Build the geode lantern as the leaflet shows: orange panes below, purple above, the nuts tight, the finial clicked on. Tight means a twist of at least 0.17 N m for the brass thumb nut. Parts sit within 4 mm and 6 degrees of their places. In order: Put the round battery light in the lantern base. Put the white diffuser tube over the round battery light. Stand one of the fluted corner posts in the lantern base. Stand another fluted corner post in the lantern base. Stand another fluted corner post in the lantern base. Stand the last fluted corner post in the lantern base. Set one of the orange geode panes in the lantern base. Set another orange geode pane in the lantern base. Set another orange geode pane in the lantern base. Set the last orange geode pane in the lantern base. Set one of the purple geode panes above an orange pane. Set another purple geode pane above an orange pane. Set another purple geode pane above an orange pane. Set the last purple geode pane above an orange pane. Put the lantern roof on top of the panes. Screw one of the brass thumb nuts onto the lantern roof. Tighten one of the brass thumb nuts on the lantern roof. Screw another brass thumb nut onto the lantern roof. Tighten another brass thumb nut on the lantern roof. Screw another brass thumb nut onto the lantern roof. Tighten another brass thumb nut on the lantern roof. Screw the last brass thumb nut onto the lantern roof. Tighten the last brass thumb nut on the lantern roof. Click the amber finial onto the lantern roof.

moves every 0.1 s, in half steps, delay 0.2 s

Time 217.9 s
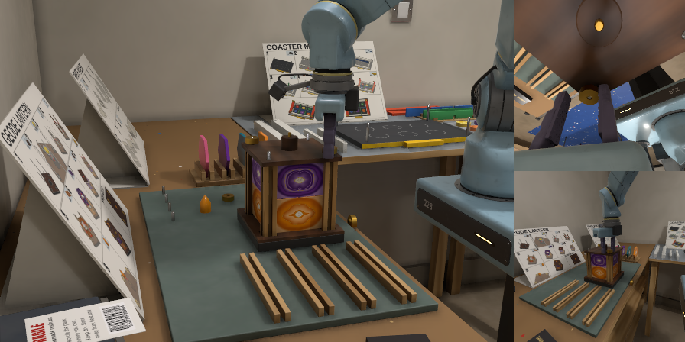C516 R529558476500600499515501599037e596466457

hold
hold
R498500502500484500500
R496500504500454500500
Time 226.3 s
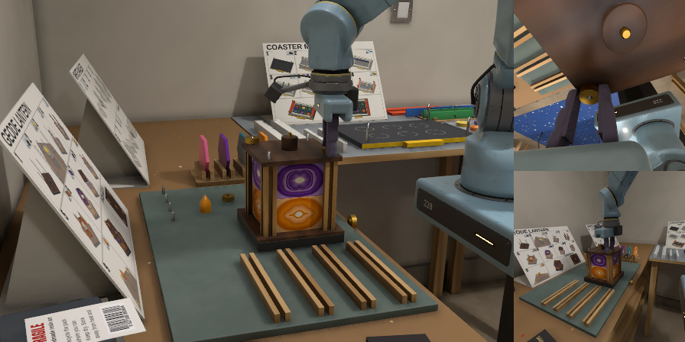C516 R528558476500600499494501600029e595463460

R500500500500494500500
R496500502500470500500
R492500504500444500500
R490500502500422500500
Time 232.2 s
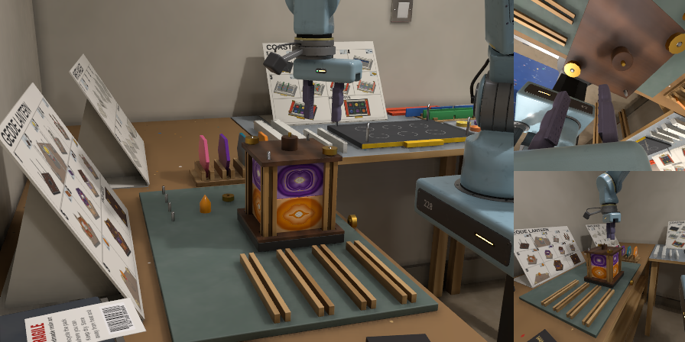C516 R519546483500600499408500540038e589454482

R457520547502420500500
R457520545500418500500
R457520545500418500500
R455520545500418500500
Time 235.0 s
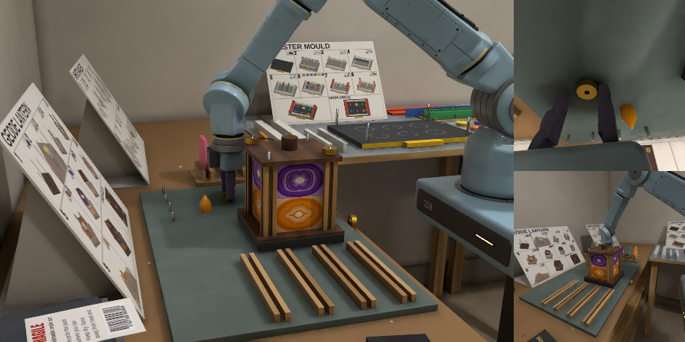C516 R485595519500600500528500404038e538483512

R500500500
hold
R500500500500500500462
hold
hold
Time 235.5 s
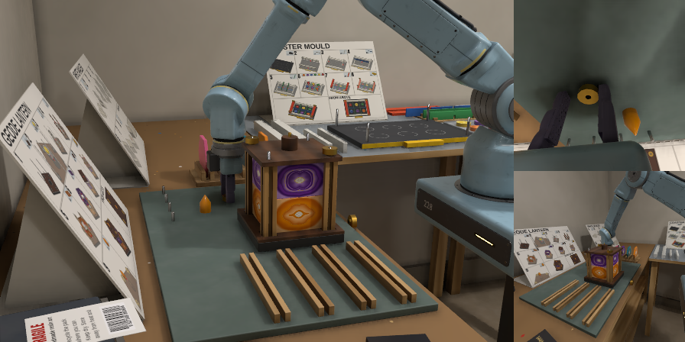C516 R485595520500600500528500404037e538483512

hold
hold
hold
hold
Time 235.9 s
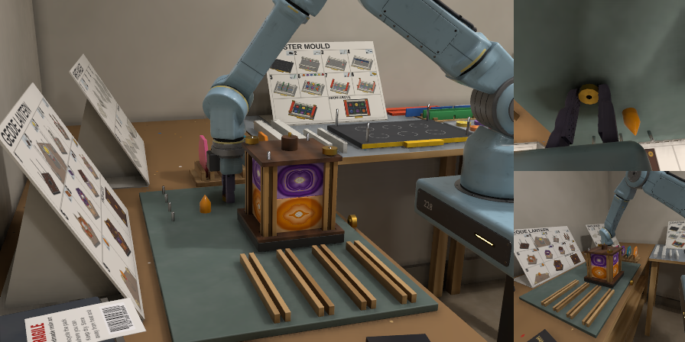C516 R485595519500600500528500404023e538483512

hold
R502476500500498500500
R506452498500492500500
R518444490500470500500
R530450482500446500500
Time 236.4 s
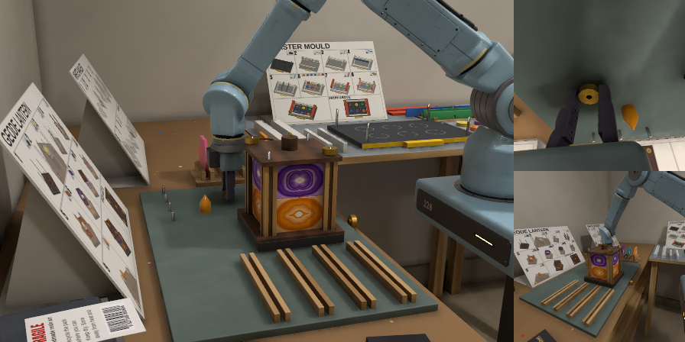C516 R485590519499600500530500405023e541480512

R540446479500430500500
R546444477500424498500
R546444477500422498500
R546444477500420500500
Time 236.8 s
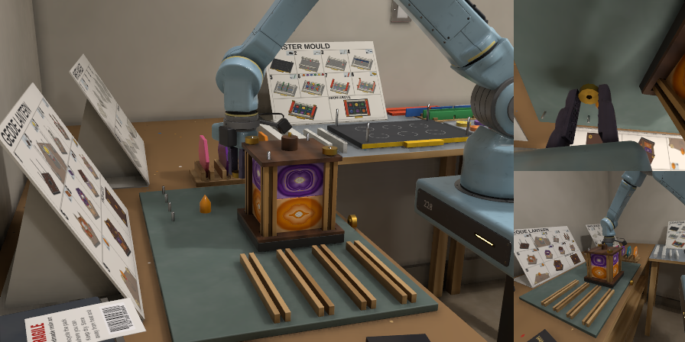C516 R493578515499600500571501430023e551469515

R546444479500422500500
R546444477500420498500
R546444475500420498500
R546444475498420500500
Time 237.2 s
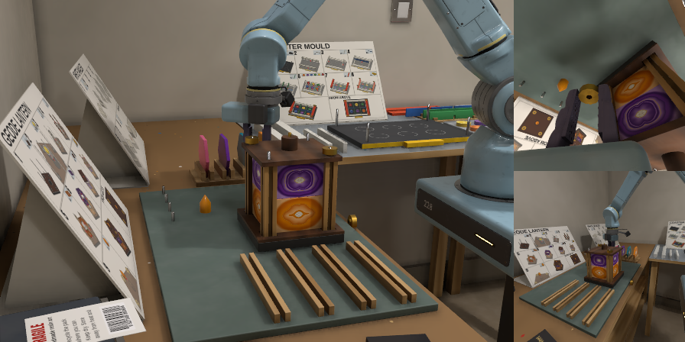C516 R504566510499600501599501484023e563460518

R546444477498422500500
R546444477500422498500
R544444477500422498500
R542448479500424500500
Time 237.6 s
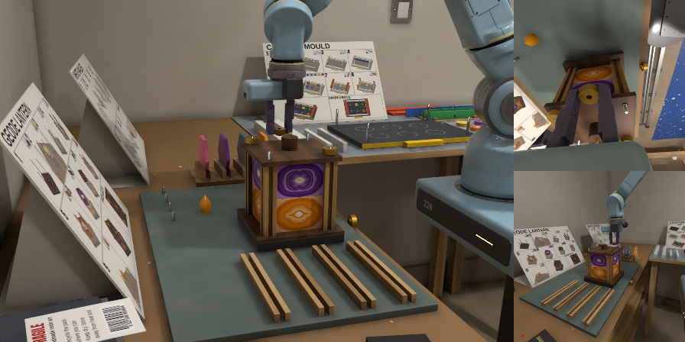C516 R514553505499600501590501543023e577452520

R538462483500436500500
R528482484500454498500
R514512492498474498500
R504534496498488500500
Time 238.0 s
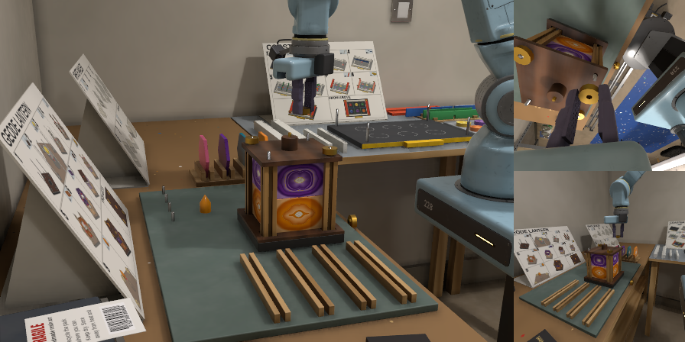C516 R523545501499600501560500580023e587448520

R500528500
R500510500
hold
hold
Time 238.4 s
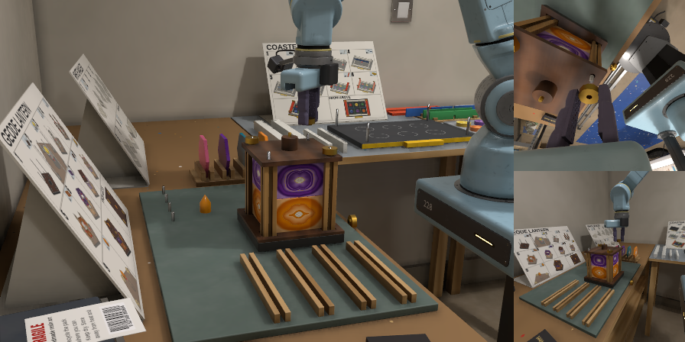C516 R523550501499600500555500583023e584449521

R500512500
R500524500
R498524500
R500518500
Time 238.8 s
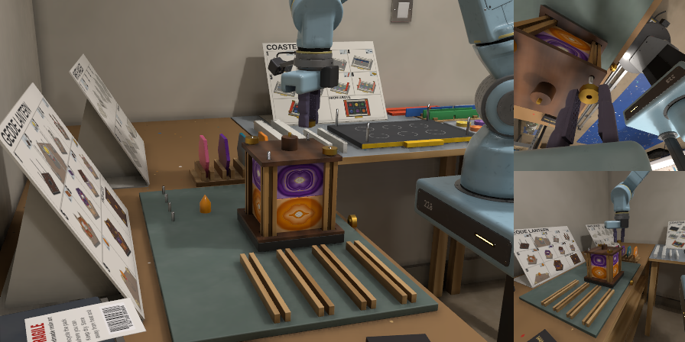C516 R523553501499600500556500583023e583450521

R500514500
R500514500
R500508500
hold
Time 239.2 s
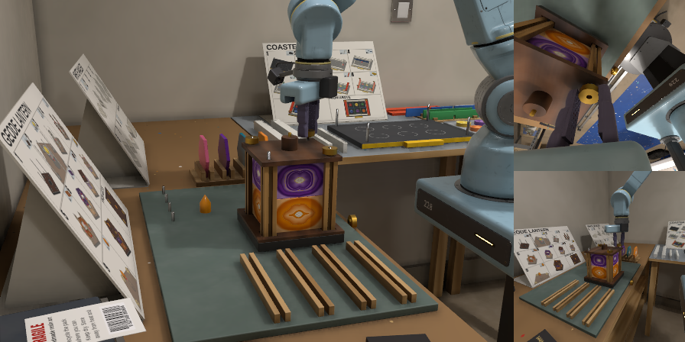C516 R523556501499600500556500583023e580451521

hold
R502502498500530500500
R504502496502562500500
R504502492502584500500
R504502490500600500500
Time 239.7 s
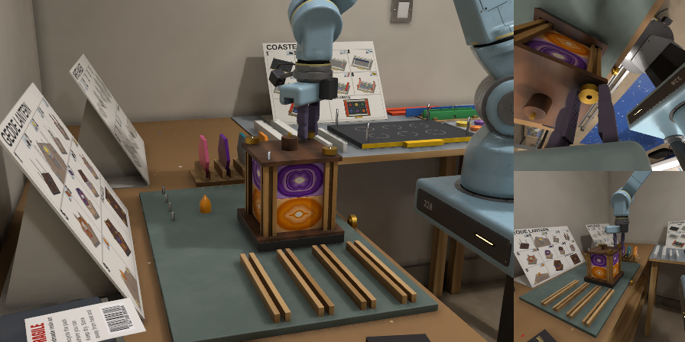C516 R523556501499600500568501574023e581451520

R502502490500606500500
R500502488500606500500
R498502488500608500500
R496502490500608500500
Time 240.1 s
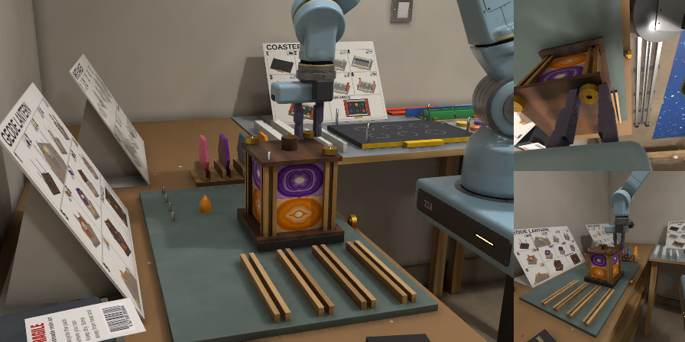C516 R524556499499600501600501509023e582450515

R494502490500606500500
R492502492500606500500
R490502494500608500500
R488502496500608500500
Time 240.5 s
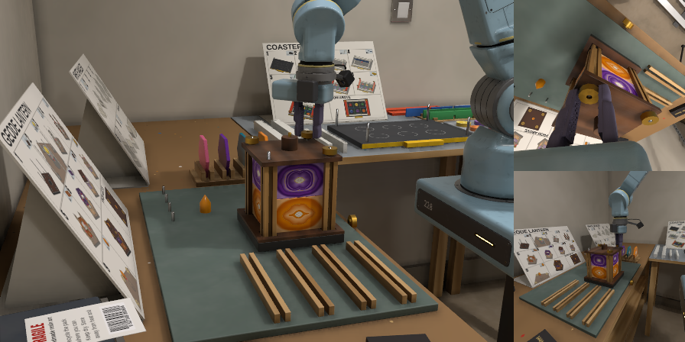C516 R524557496499600501575501434023e582450510

R488502498500606500500
R486502500500610500500
R488502502500612500500
R488502504500614502500
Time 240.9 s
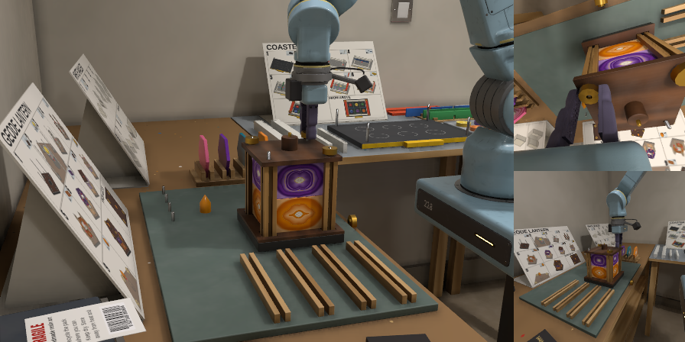C516 R522557495500600500504500400023e581451506

R488502508500612500500
R490502510500612500500
R492502510500612500500
R494502512502612500500
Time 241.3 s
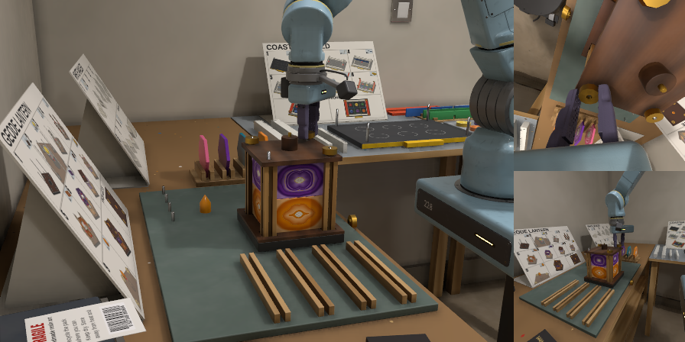C516 R519557496500600500428500431023e580452501

R498502512502612500500
R500502512500614500500
R502502512500612500500e503504466
R504502512500612500500
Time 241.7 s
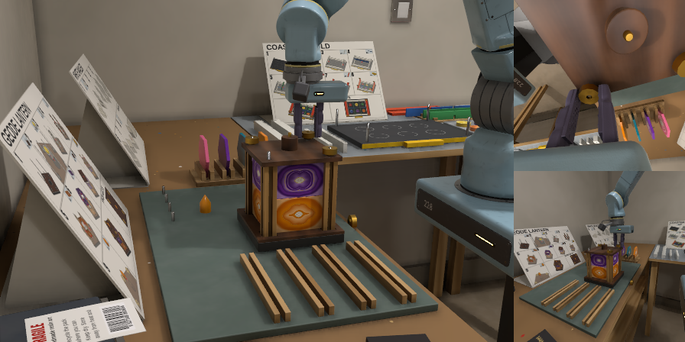C516 R519557498500600500400500508023e580453496

R508502510500612502500
R508502508502614500500
R510502506502612500500
R510502502502612500500
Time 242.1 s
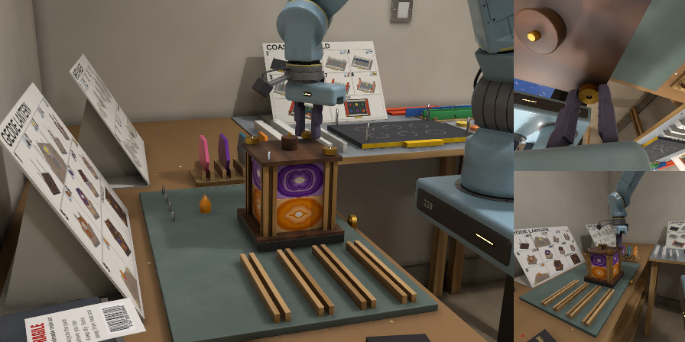C516 R520557501500600500441500580023e582454489

R510502500500598500500
R508502500502578502500
R504502500502548500500
R502502500500520500500
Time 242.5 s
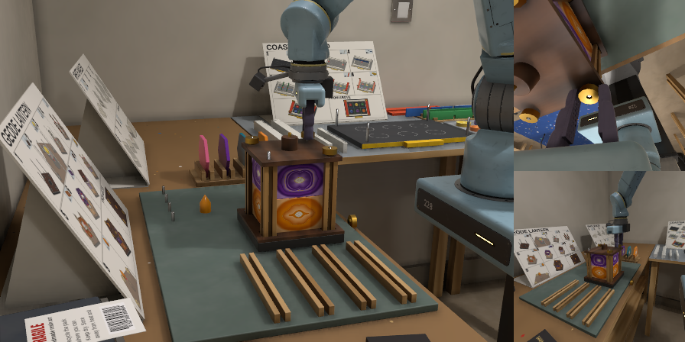C516 R522557501500600500514500599023e583456480

hold
hold
R500502500500500500514
R500502500500500500506
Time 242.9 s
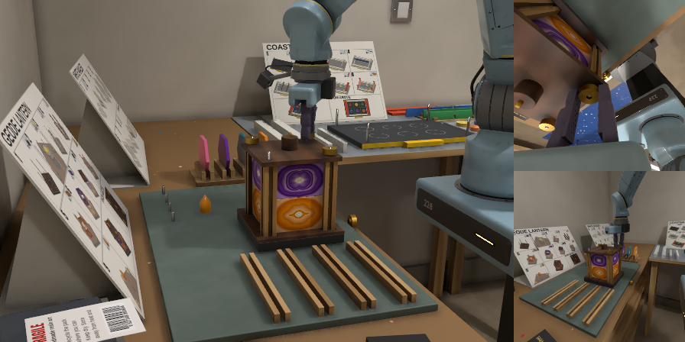C516 R522557501500600500529500596023e584457479

hold
hold
R498500502500482500500
R494500504500450500500
